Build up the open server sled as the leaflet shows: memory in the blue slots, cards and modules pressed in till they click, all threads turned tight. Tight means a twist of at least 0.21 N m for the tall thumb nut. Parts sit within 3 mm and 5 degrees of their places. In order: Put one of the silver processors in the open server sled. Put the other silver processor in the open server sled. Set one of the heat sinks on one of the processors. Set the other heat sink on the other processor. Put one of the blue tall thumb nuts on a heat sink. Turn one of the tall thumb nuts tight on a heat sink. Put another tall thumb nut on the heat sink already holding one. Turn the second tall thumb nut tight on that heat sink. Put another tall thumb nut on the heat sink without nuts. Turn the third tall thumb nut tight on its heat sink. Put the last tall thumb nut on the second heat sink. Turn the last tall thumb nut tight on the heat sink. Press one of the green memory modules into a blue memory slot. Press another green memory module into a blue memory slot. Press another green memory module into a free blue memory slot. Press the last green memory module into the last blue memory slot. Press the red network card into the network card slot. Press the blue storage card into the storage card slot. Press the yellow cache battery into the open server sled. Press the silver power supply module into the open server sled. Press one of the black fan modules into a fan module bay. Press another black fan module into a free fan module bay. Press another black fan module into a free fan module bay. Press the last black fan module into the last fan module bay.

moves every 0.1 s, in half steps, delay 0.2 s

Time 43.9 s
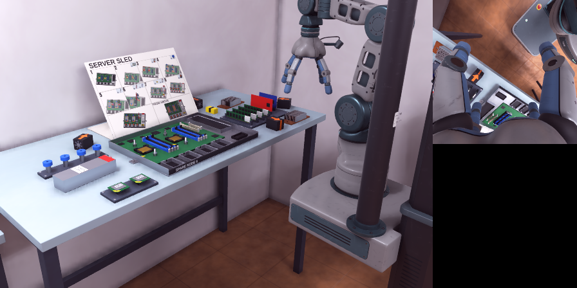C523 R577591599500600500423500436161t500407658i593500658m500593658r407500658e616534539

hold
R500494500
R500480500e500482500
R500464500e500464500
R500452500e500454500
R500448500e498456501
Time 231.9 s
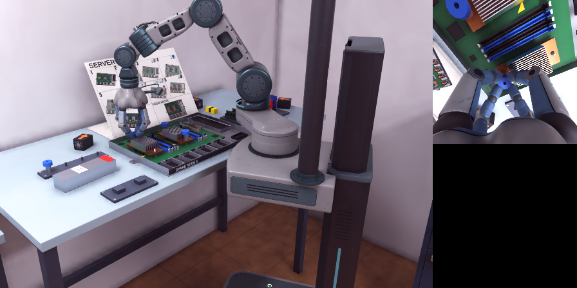C523 R431629586501600500445501416021t500480658i520500657m500520657r480500657e494530584

R499500498500618500500
R499500498501618502500
R500500500501620502500
R500500500500616500500
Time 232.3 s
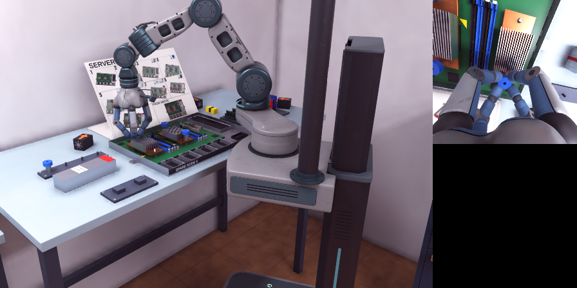C523 R431629586501600500401501486021t500480658i520500657m500520657r480500657e494530584

R499500498500598500500
R499500498500580500500
R499500498500570500500e503500501
R499500498501566502500
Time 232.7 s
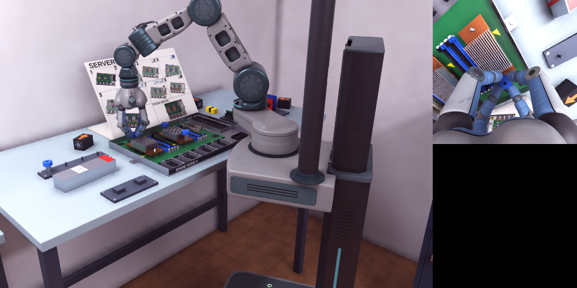C523 R431629586501600500418501558021t500480658i520500657m500520658r480500657e494528583

R499500498501566502500
R499500498500568500500
R499500498500568500500
R499500498500566500500
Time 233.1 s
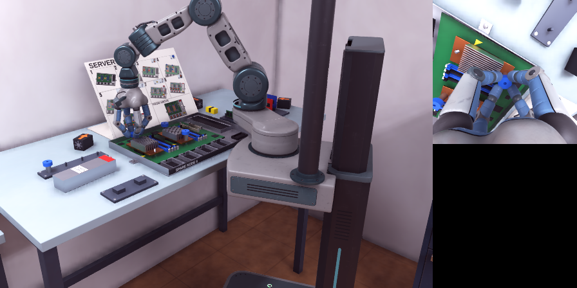C523 R431629586500600500455500589021t500481658i520500657m500520658r480500657e494528583

R499500498501566502500
R500500500501564502500
R499500498500542500500
hold
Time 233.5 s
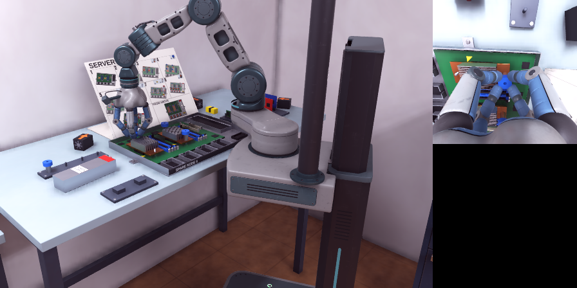C523 R431629586500600500500500600021t500480658i520500657m500520658r480500657e493528583

hold
hold
R500498500500520500500
R500498500500540500500e502504503
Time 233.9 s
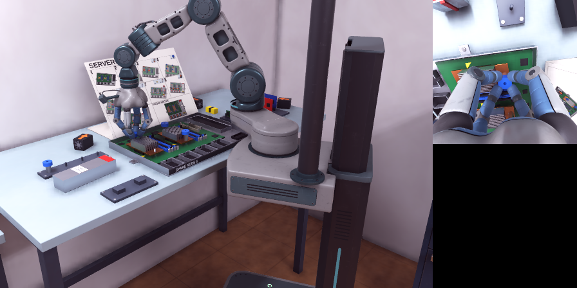C523 R431629586500600500513500599021t500480658i520500657m500520658r480500657e493527583

R499500498500550500500
R499498498500548500500
R499500498500532500500
hold
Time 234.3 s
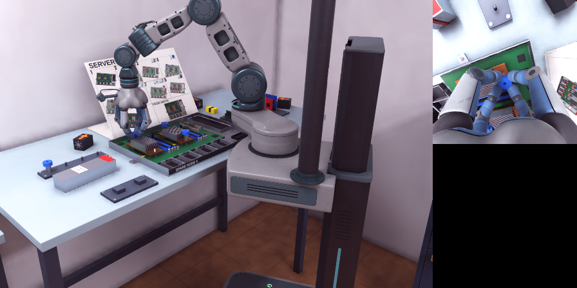C523 R431629586500600500538500592021t500480658i520500657m500520658r480500657e493528583

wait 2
Rt500506498i492500497m500491497r508500497
Rt500499500i501500500m500499500r501500500
Rt500498500i502500500m500502500r498500500
R500500500t500496500i504500500m500504500r496500500
Rt500494499i506500499m500505499r494500499
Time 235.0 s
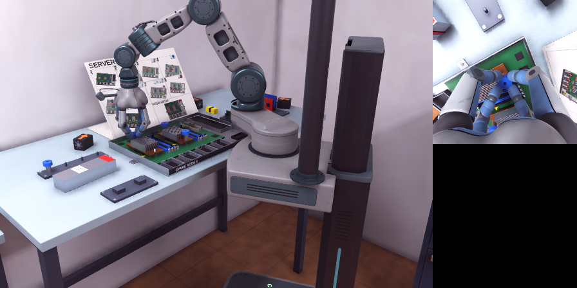C523 R431629586500600500546500589023t500480658i521500658m500521658r479500657e493527583

Rm500505499r493500500
Rt500497500i503500500m500503499r497500500
hold
R499488498500498500500m500499500r501500500
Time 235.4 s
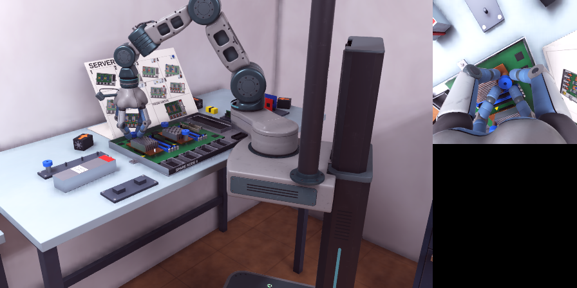C523 R431629586500600500547500588034t500474657i526500657m500526658r474500657e493527583

R494468495500494500500i499500500m500499500
R480460482500478500500t500499500i501500500m500501500r499500500
R460466467500456500500
R441478453502440499500
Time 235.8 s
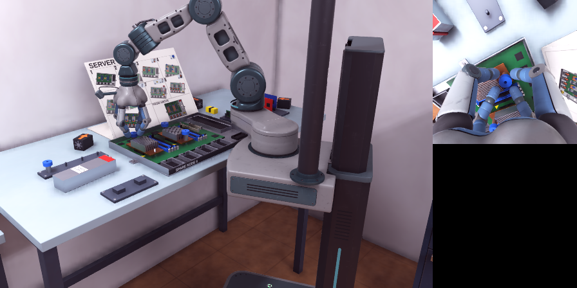C523 R431626586500600500545500589035t500473658i527500658m500527657r473500657e494527582

R433486444502434499500
R433492441500430500500
R433496444498430501500
R433498444500430500500
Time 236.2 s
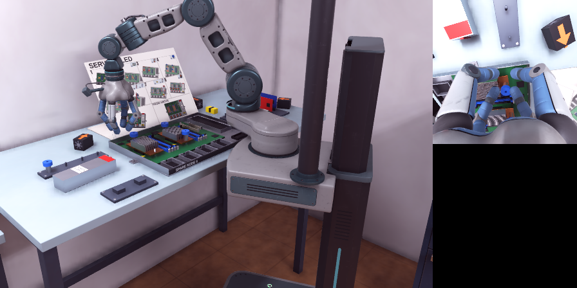C523 R420621577501600500509500600037t500472658i528500658m500528657r472500657e487529578

R432500442500430500500
R432502440500430500500
R432502442498430501500e443540466
R432502442499430503500e442546464
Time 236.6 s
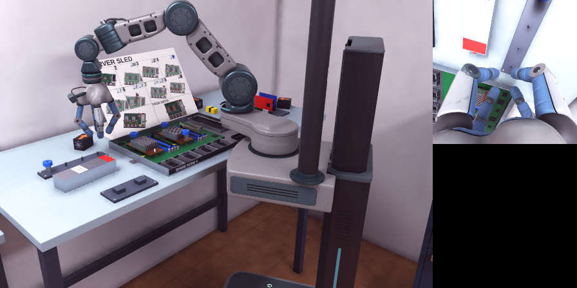C523 R406620565501600500459500591038t500472658i528500658m500528657r472500657e474534571

R433502444501430502500
R433504441500430500500
R432508442500430500500
R434514446498432501500
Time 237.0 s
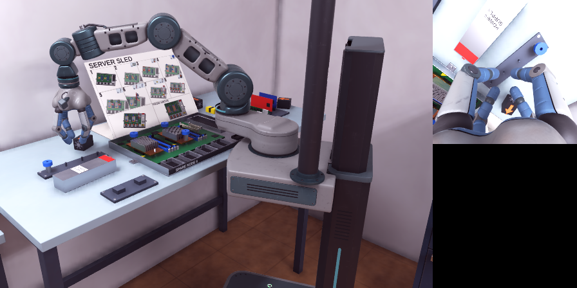C523 R392620554501600500420500559038t500472658i528500658m500528657r472500657e462544563

R441520448499436503500
R453528459501450502500
R470534474501468502500
R485530488500484500500
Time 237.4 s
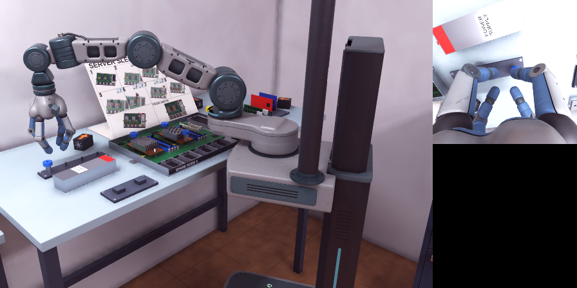C523 R378623542501600500401501515038t500472658i528500658m500528657r472500657e449555553

hold
hold
hold
R501500502
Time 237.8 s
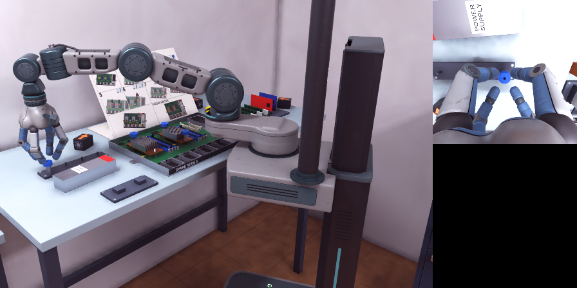C523 R374628539501600500400501499038t500472658i528500658m500528657r472500657e444561549

R501502502
R501512502499500503500
R501522502
R501524502
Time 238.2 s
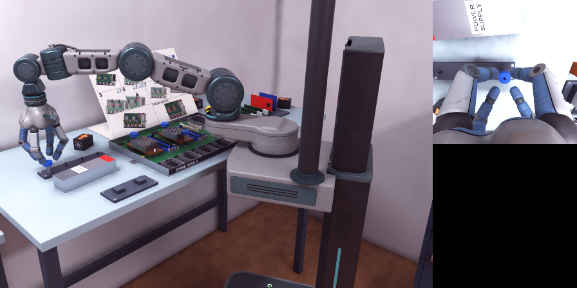C523 R374629539501600500400501499038t500472658i528500658m500528657r472500657e445561549

R500518500
R502512499
R501508502
hold
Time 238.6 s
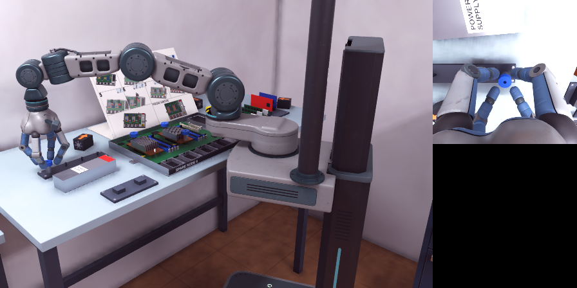C523 R374633539500600500400500499038t500472658i528500658m500528657r472500657e445562550

hold
Rt500506500i495500500m500495500r505500500
hold
Rt500506500i495500500
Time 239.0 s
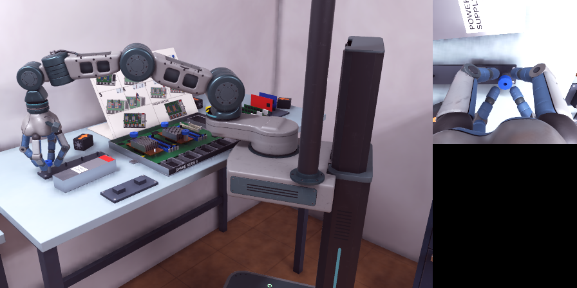C523 R374634539500600500400500499038t500472658i528500658m500528657r472500657e445562550

Rt500506500i495500500m500495500r505500500
Rt500506500i495500500m500495500r505500500
Rt500501499i499500500m500499500
R500500500t500503499i497500499m500498499r501500500
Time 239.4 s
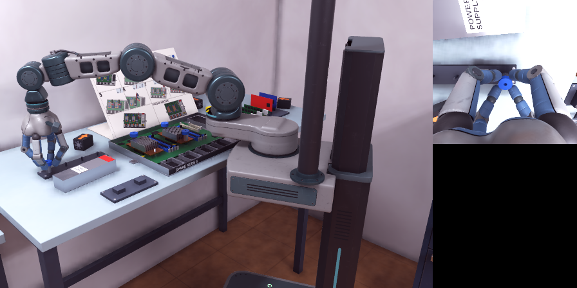C523 R374634539500600500400500499026t500478658i523500658m500524657r477500657e445562550

Rt500507497i491500496m500492496r507500497
Rt500511495i485500493m500486493r512500494
Rt500512494i483500492m500483492r515500492
hold
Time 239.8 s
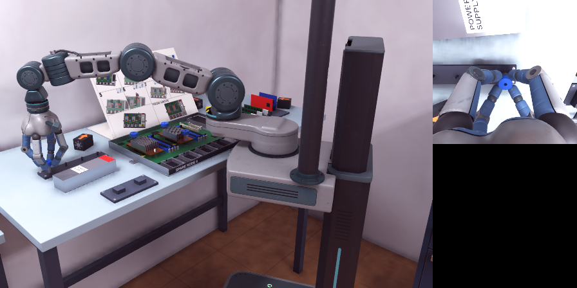C523 R374634539500600500400500499025t500480658i522500658m500523658r479500658e445562550

hold
R500474500500498500500
R506448501500494500500
R528438510500472500500e527462518
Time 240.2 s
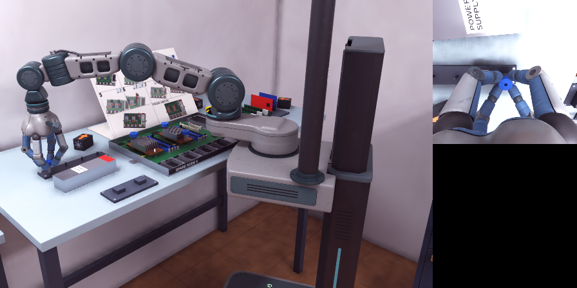C523 R374634539500600500400500499023t500481657i521500658m500522657r480500657e445562550

R552448520500448500500e549450537
R571462529500432500500
R579476531500424500500
R583486530499420498500
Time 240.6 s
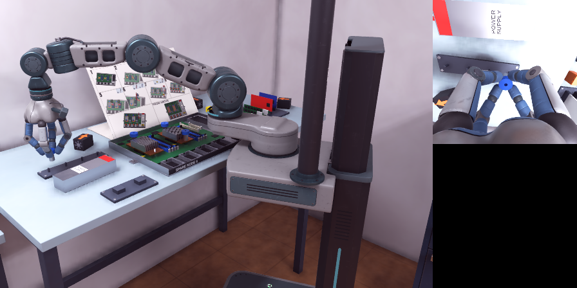C523 R379623541500600500402500480023t500481657i521500658m500522657r480500657e451554553

R585492532501420497500
R585496532501422497500
R583498530502422499500
R583498530500420500500
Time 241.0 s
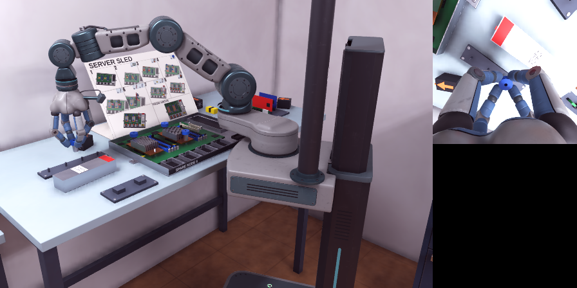C523 R396620547499600500428499431023t500481657i521500658m500522657r480500657e466543563

R583498530499420498500
R582500531501422497500e572476531
R582500531501422497500
R583500530502422499500
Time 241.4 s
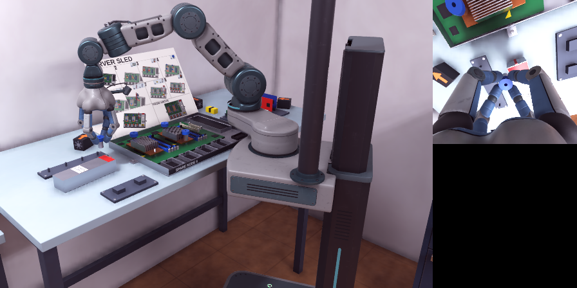C523 R414619553499600500477500403023t500481657i521500658m500522657r480500657e482535569

R581502530500420500500
R582506531499420498500
R582506531501422497500i483501492m501484493r513501494
R578510529502426499500
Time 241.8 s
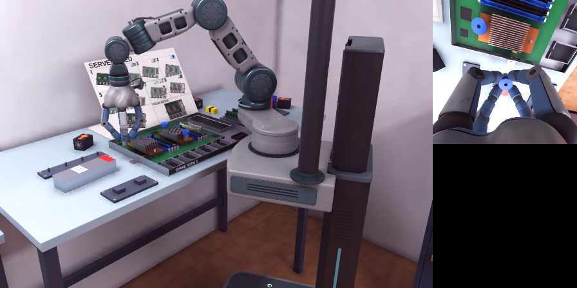C523 R431620559499600500532501405023t500481657i521500658m500522657r480500657e498529575

R570518525500432500500i483501492m501483493r513501494
R550526520500450500500t500510496i484501492m501483492r513501494
R528530513499470498500i484501492m501483492r513501494
R511520505i484501492m501483492r513501494
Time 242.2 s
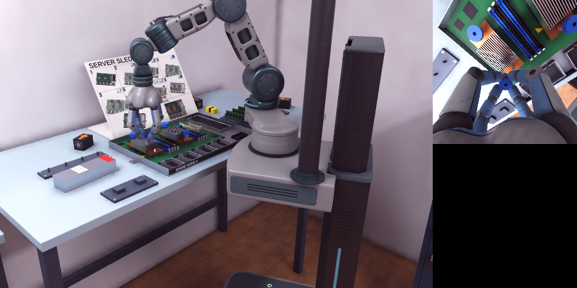C523 R447622565499600500576501435023t500481657i521500658m500523658r480500657e511525578

R503508501502496499500i484501492m501483492r513501493
Ri484501492m501483492r513501493
R499500498500500500500i484501492m501483492r513501493
R500500500i484501492m501483492r513501494
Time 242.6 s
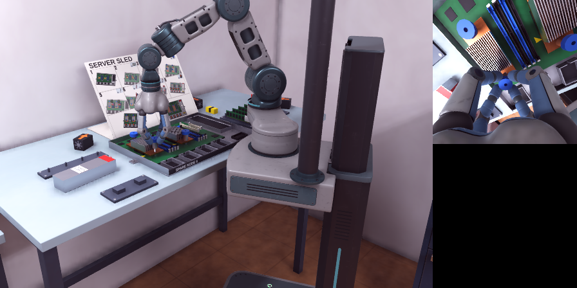C523 R451627567500600500584500446023t500481658i521500658m500522658r480500657e512525579

Ri484502492m501483492r513502494
R500500500i484502492m501483492r513502494
R497502499i484502492m501483492r513502494
R497504502i484502492m501483492r513502494
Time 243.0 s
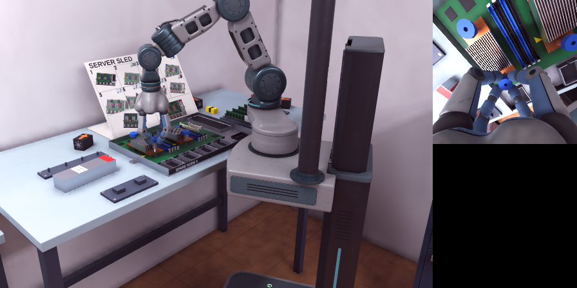C523 R451627567500600500584500446023t500481658i521500658m500522658r480500657e512525579

R498506501i484502492m501483492r513502494
R500508500i484502492m501483492r513502494
R500508500i484502492m501483492r513502494
R500508500i484502492m501483492r513502494
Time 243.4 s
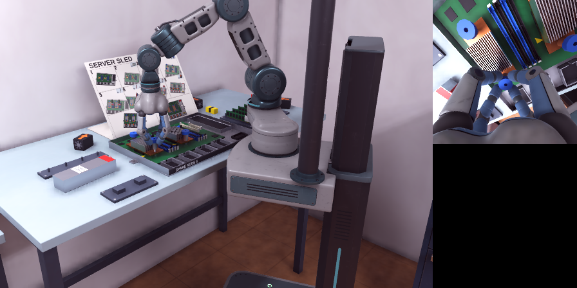C523 R451627567500600500584500446023t500481658i521500658m500522658r480500657e512525579

R500508500i484502492m501483492r513502494
R500506500i484502492m501483492r514502494
Ri484502492m501483492r514502494
R500500500i484502492m501483492r513502494
